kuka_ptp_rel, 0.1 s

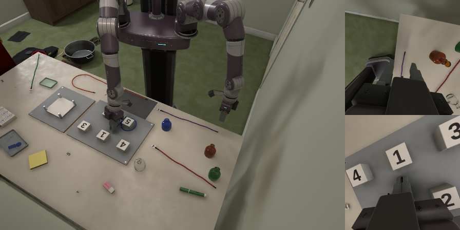R joints -13 55 52 51 -69 11 110, 537 -122 23, 34 -11 -93, -50 -86 -8, 5. L joints 35 61 -1 97 0 20 35, 426 447 124, 5 3 -100, 94 -33 3, 44. Torso joints 842. Base. Camera 1115 245 956, -61 -6 -79, -15 99 5

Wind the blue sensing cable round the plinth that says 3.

R: GRIP(0.0)
